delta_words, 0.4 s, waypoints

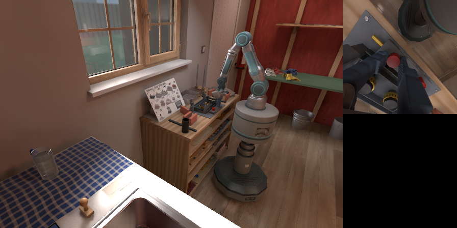R 463 775 1602, 0 100 0, -11 0 -99, 30. Base. Camera 822, 0 48 88, 100 -1 0

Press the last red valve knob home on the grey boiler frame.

R up 2 near 1 tipaway 1 tipright 1 open 10 B500500500
